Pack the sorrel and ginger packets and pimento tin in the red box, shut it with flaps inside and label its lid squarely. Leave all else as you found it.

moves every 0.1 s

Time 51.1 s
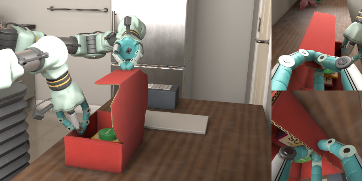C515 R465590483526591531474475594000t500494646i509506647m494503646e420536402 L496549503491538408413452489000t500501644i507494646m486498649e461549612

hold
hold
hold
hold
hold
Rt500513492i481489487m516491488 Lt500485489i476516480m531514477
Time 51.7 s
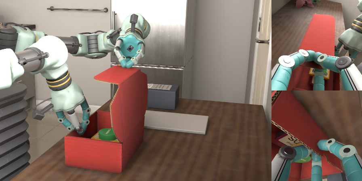C515 R465590483526591531474476594000t500494646i509505647m494503646e420536402 L496548503487537408419443489000t500501644i507494646m486498649e462549610

R499498499t500501497i493496494m504498495 L499501500501499502500t500500497i490508491m517506488
R499497499t500488500i507504499m490506500 L499500500t500512501i508498499m499496496
R499495498t500485500i511507500m485509501 L499500500501499503500t500517502i514494501m492491498
R497486494t500482501i513507501m486509502 L499498500501500503500t500516502m491490499
R497475489t500490500i509505501 L499497500501500503500t500515502m492490501
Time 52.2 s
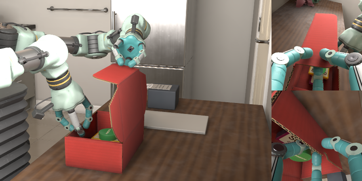C515 R465589483526591531475476594025t500480646i518510646m483510646e420535401 L496548504486538408420441488021t500517646i517491646m481492646e462549610

R496461481t500496500i503502500 L499497500500500503500t500507501m497495501
R498452472501499501500 L499497501500500503500i502499500m500498500
R501448457503498503500 L500495507500500506500
R505449444505497505500 L502493514500500509500m501501500
R508451434507497506500 L504492524500500509500
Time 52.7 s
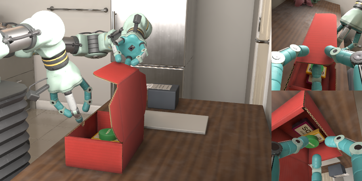C515 R465573472524591533474473593033t500475646i521513646m479512647e412526394 L496547505484537408424436488032t500524647i521488647m479487646e462548610

R510453429508496506500m501500500 L505493531501499507500
R513454428509496507500 L507494531505497509500
R516456431508493506500 L509496526511494513500
R518464444504482499500 L511497519517491518500
R518473459500469490500 L513498513521488522500
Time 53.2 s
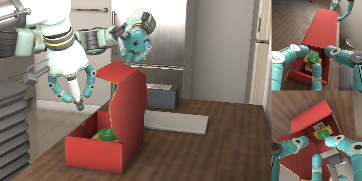C515 R470558448515589542472463588033t500475646i521513646m479512647e403520386 L499546515483540410432429481032t500524647i521488647m479488647e460545613

R517483473496458481500 L514499510523486523500
R516488482494451475500 L514499509523484523500
R516490487493447472500 L514498508524483522500
R516491489493445471500 L514498508524482521500
R517492490492445471500 L514498507524480521500
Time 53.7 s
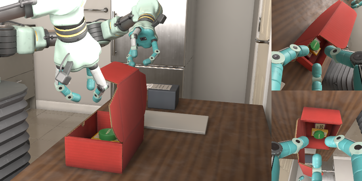C515 R477551438512588546418484554033t500475646i521513646m480512647e405517389 L505546520483562423465424446032t500524647i521488647m479488647e465536607

R518493490492445471500 L515499507523479520500
R520493490492445471500 L515499507523478518500
R520493491492445471500 L515499508523477517500
R520493491492444471500 L514499507523476516500
R519493492493445472500 L514499507523476515500
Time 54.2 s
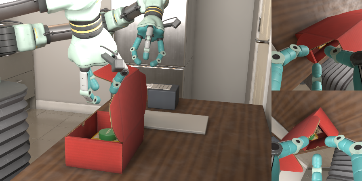C515 R485549435512588545403521486033t500475646i521513646m480512647e410514395 L512547523486579440501439420032t500524647i521488647m479488647e469527599

R517494492493451474500 L513499506520477512500
R514495494494459479500 L511498505517481509500
R509496496496472485500 L507498503512487506500
hold
L500498500503497501500
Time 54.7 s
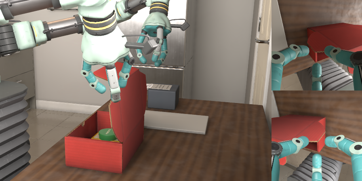C515 R491547433512588545430540441033t500475646i521513646m480512647e415512401 L516547525487588454527459413032t500524647i521488647m479488647e471520592

hold
hold
L498499500
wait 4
R497499500
hold
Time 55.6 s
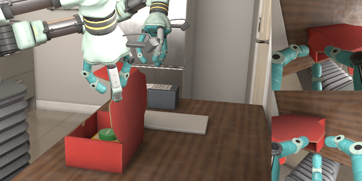C515 R491547432512588545432540439033t500475646i521513646m480512647e415512401 L516548525488588455528459413032t500524647i521488647m479488647e471520592

hold
hold
hold
R494506504499500496500t500501500i498499500m503498499 L492505497499499496500t500499500i499500500m501500500
R490513510498500492500t500505498i494496497m507495497 L486512495498499492500e494513518
R490521515498501490500t500501500i498499500m502498499 L483520492497499491500
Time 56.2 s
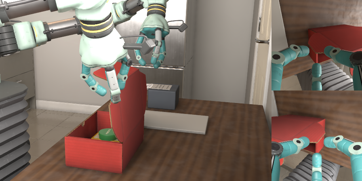C515 R490550434515588544433542439026t500478645i518511645m483510645e413513398 L514550525492588454527458413031t500523647i520488647m480488647e470521595

R492525518499501492500t500505499i494496498m506496498 L485524488
R497527517t500499501i501500501m499501501 L489526486498500496500
R502528516500500497500i503501501m496502502 L494528485499500498500
R504526513i504502502m495503502 L496525486
R503521511 L497521488
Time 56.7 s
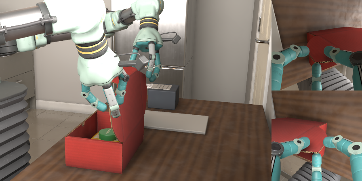C515 R490560440521588543435546439028t500478646i519511646m481511646e411521393 L512560520496588452525455414030t500523647i520488647m480488647e469528599

R501513507 L497513491
R499506504500500500500
hold
hold
hold
Rt500503501i496498500m504498500 Lt500495500i497502500m504502500
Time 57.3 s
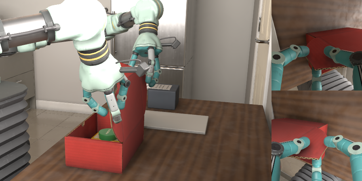C515 R490563441521588543435546439029t500478646i520511647m481511647e412523394 L511563518496588452525455414030t500523647i520488647m480488647e469530598

Rt500504501i495497500 Li496503500m504503500
Rt500505500m504497500 Lt500494500m504503500
Rt500506500i495497500m505497500 Lt500495500i496503500m505503500
Rt500506500i495497500 Lt500495500i496502500m505503500
Rt500505500i495497500m505498500 Lt500495500i495502500m505503500
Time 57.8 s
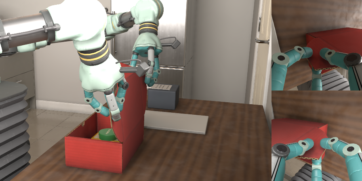C515 R490563441521588543435546439013t500486647i513507647m487507647e412523394 L511563518496588452525455414015t500514647i514492647m487492647e469530598

Rt500506500i495497500m505497500 Lt500495500i495502500m505503500
Rt500506500i495497500m505497500 Lt500495500i495503500m505503500
Rt500506500i495497500m505497500 Lt500495500i495503500m505503500
Rt500500499i494497499m501499499 Lt500494500i495503500m501501500
Rt500505497i493497496m508495496 Lt500500499i495503500m501500499
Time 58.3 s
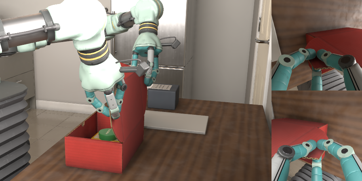C515 R490562441521588543435546439004t500490647i507504648m490506648e412523394 L511563518496588452525454415004t500508648i509495647m490494648e469530598

Rt500514492i483491488m519489487 Li494503499
Rt500522486i475487479m528484478 Lt500490495i489506493m515509492
Rt500517490i480490485m523487483 Lt500481490i479511484m525514484
R498499500500501500500t500515492i481490486m521487485 L498498500500498500500t500475485i473515475m531518475
R495499500500509500500t500515491 L495498501500491500500i473515476
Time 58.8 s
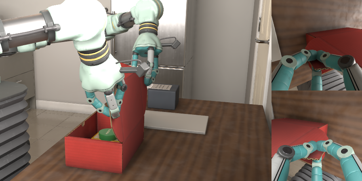C515 R490563441521588543435545439000t500493646i506502646m491505647e412523394 L511563518496588452526455415000t500506646i506497646m492495647e469530598

R492499501500520500500 L492499501500480500500
R487499503500533501500 L487499502500467501500i474514477
R483500506501543501500 L483499501500457501500
R481500508502550502500 L480499500500451502500i474514477
R481500511504553502500 L479499499499448504500
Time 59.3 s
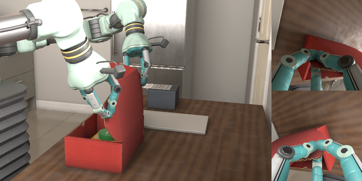C515 R486563443537588530414544474000t500493646i507501646m492506646e406523389 L507563519516588456561456434000t500506646i507498646m493494647e466532604

R481500514508553505500m520487485 L477500496497447509500m528519476
R482500518513551509500t500516490i478491484m520486484 L475500493493448514500
R484501520522546512500t500518489i475489481m522484482 L475501489487453521500
R486502522530540514500t500520487i473488478m524482480 L476502486480459526500
R489504524538534512500t500521486i472488477m525482478 L479504483473467530500
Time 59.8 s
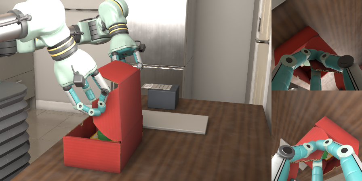C515 R481564449542587525413531537000t500494646i507501646m493506646e405524388 L499564516524587457594469489000t500505646i507499646m493494647e466534605

R493505525542529510500i473487478 L481505480469472529500
R497505525539525506500 L485505478470475525500
R500504524532522504500 L488504478474478519500
R501503518522516502500m528481476 L491503483482484513500m529521474
Rm529480475 L494502488m531522473
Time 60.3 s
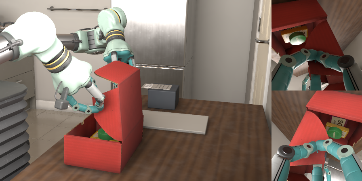C515 R480565457548575545429504570001t500494645i507502645m489508649e403539384 L494565509519575437597497525001t500505645i506498646m489491649e463544609

Rm531480474 Lm532521472
hold
hold
hold
R496504505500499496500t500518489i476488481m529481476 L493504497498502497500t500481488i475513480m531521475
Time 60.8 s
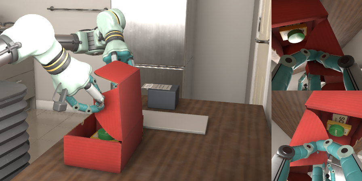C515 R480565458549574546431502572001t500495645i506502646m489509649e403541384 L494565509519574436596499527001t500504645i506497646m489490649e463545610

R491507507499499492500t500514492i479490485m525483481 L489507499496501492500t500485491i479511485m527519480
R486512509497500485500t500512493i482492487m522485483 L484512502495501486500t500487492i482509487m524517482
R482515511496500481500t500510494i484493489m520486485 L480515504493501481500t500489494i484508489m522516484
R480519510495499477500t500509495i486493491m519487487 L479519504493502478500t500490495i486507491m520515486
R480521509494497475500t500508496i487494492m518488488 L480521505493504475500i487506492m519514487
